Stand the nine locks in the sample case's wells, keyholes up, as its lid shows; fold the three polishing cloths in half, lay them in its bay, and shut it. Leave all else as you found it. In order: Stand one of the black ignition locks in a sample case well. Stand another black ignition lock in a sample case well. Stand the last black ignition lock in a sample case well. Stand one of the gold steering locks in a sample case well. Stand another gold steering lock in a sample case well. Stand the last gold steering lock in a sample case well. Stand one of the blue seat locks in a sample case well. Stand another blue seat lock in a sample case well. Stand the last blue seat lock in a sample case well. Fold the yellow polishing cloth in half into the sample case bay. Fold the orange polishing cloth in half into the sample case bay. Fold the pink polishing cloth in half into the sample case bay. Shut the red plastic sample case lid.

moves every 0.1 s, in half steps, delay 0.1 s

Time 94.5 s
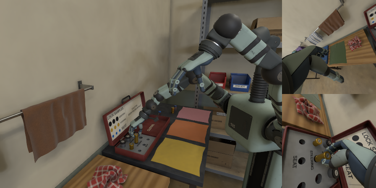C518 R489635467496600500406496467017t513523604i520553605m505552605r492536547e573548474 L535537371500600500599500515080t513510603i518411604m503411605r489410602e612526384

R504502501
R502502502
R502504502
R502506500
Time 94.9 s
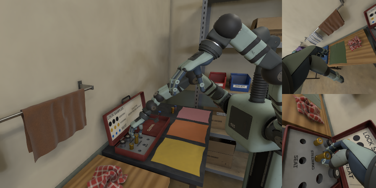C518 R489636467496600500406496467017t513523604i520553605m505552605r492536547e572549474 L535537371500600500599500515080t513510603i518411604m503411605r489410602e612526384

R502506500
R502506500
Rt500512497
hold
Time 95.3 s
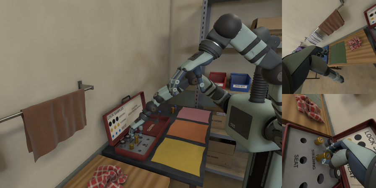C518 R489638467496600500406496467017t513523604i520553605m505552605r492536547e572550474 L535537371500600500599500515080t513510603i518411604m503411605r489410602e612526384

hold
R502500500
R502502500
R502506500
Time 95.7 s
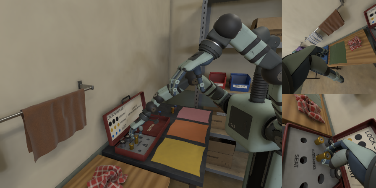C518 R489638467496600500406496467017t512523604i520553605m505552605r492536547e572550474 L535537371500600500599500515080t513510603i518411604m503411605r489410602e612526384

R502510500
R502514498
R502512498
R502508500
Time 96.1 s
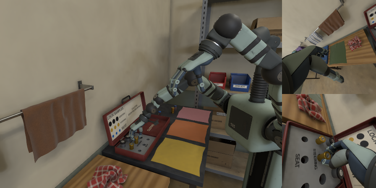C518 R489640467496600500406496468017t512523604i520553605m505552605r492536547e571551474 L535537371500600500599500515080t513510603i518411604m503411605r489410602e612526384

R502504500
hold
Rt502512497
hold
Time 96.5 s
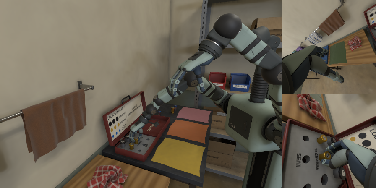C518 R489642467496600500406496467017t512523604i520553605m505552605r492536547e570552473 L535537371500600500599500515080t513510603i518411604m503411605r489410602e612526384

hold
Rt501506499i499496499m500498499
Rt499500500i500499500m500499500
Rt500499500i500501500m500501500
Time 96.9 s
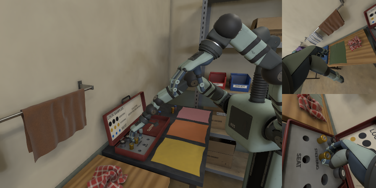C518 R489642467496600500406496467017t512523604i520553605m505552605r492536547e570552473 L535537371500600500599500515080t513510603i518411604m503411605r489410602e612526384

Rm500501500
Rt500499500i500501500m500502500
Ri500501500m500502500
Rt500495500i500506500m500505500
Rt500492500i500509500m500510500r500499504
hold
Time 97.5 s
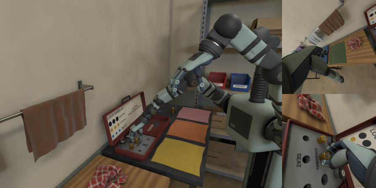C518 R489642467496600500406496467023t512520604i520556605m505555605r492536547e570552473 L535537371500600500599500515080t513510603i518411604m503411605r489410602e612526384

Rt501497500i500505500r500499504
Rr500499504
Rr500499504
hold
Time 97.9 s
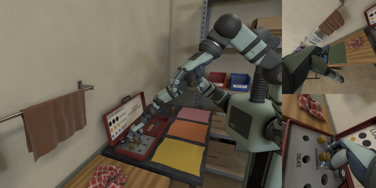C518 R489642467496600500406496467038t512514604i520564605m505564605r492535552e570552473 L535537371500600500599500515080t513510603i518411604m503411605r489410602e612526384

hold
R502490500t500499500i500502500m500502500r500500501
R502480500t500497500i500503500m500503500
R504468501
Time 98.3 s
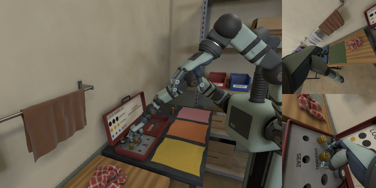C518 R489641467496600500406496467038t513514604i520565605m505565606r492534555e570552473 L535537371500600500599500515080t513510603i518411604m503411605r489410602e612526384

R506456503
R510446512
R518446523500504500500
R533466546500514500500
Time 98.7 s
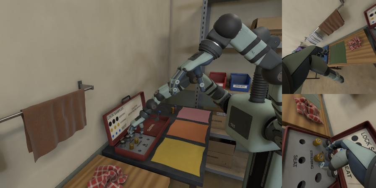C518 R490632468496600500405496468043t513511604i520567605m505567606r492534555e574547474 L535537371500600500599500515080t513510603i518411604m503411605r489410602e612526384

R545488567500522498500
R551496578500524498500
R553498582500524500500
R555498583500524500500
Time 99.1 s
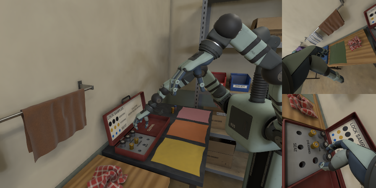C518 R499628481496600501402497481043t513511604i520567605m505567606r492534555e580539477 L535537371500600500599500515080t513510603i518411604m503411605r489410602e612526384

R555498583498524498500
R553498580498524498500
R555498583500524500500
R553498582500522500500e515488521
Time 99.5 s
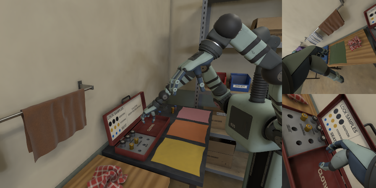C518 R511628499497600500400497500043t513511604i520567605m505567606r492534555e586533482 L535537371500600500599500515080t513510603i518411604m503411605r489410602e612526384

R553498582500524498500e512490522
R553498580500524498500e513488529
R555498583500524500500e513488533
R555498583500524500500
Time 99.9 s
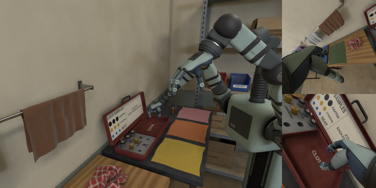C518 R523628517498600501402498518043t513511604i520567605m505567606r492534555e589530488 L535537371500600500599500515080t513510603i518411604m503411605r489410602e612527384

R555498583500524498500
R555498581500524498500
R553498580500524500500
R553498580500522500500
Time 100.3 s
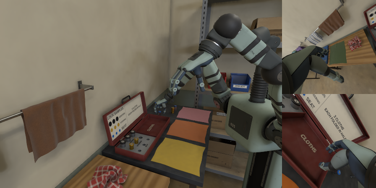C518 R535628536498600501407498536043t513511604i520567605m505567606r492534555e593528496 L535537372500600500599500515080t513510603i518411604m503411605r489410602e612527384

R553498580500522498500e496504522
R555498583500524498500e491508519
R553498580500524500500e488510522
R553496580500524500500e487512526
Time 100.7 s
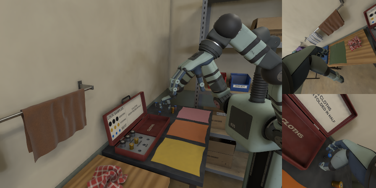C518 R547628554499600501414499552043t513511604i520567605m505567606r492534555e594528503 L535537372500600500599500515080t513510603i518411604m503411605r489410602e612527384

R553496580500524498500e496510534
R553498580500524498500e501508541
R552498576500522500500e488516534
R545498567500522500500e483518526
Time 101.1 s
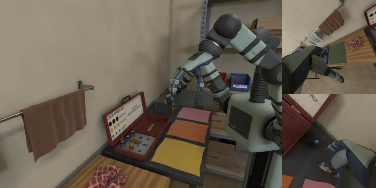C518 R558628572500600500425500567043t513511604i520567605m505567606r492534555e593530511 L535537372500600500599500515080t513510603i518411604m503411605r489410602e612527384

R536502553500522500500
R528512539500514500500
R525520533502506500500
R517526521
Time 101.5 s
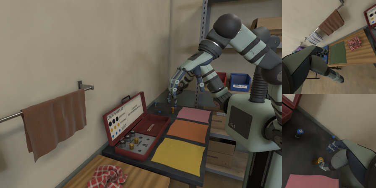C518 R566629585500600500436501577043t513511604i520567605m505567606r492534555e592533517 L534537372500600500599500515080t513510603i518411604m503411605r489410602e612527384

R508528510500502500500
R504522501
R502514498
R503506496
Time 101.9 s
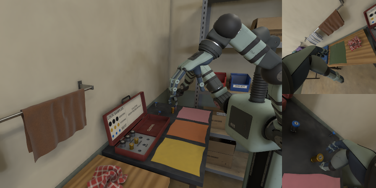C518 R569635588500600500437501578043t513511604i520567605m505567606r492534555e591536523 L535537372500600500599500515080t513510603i518411604m503411605r489410602e612527384

hold
hold
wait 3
R500498498
hold
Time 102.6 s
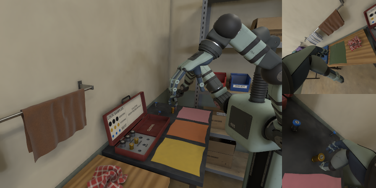C518 R569636588501600500437500578043t513511604i520567605m505567606r492534555e591537523 L535537372500600500599500515080t513510603i518411604m503411605r489410602e612527384

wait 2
R502502498
R502506498
R502514498
R502520498
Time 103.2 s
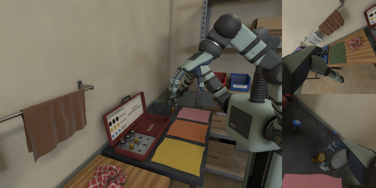C518 R568637588501600500437500578043t513511604i520567605m505567606r492534555e590537524 L535537372500600500599500515080t513510603i518411604m503411605r489410602e612527384

R502524498
R500522498
R500516498
R502508498
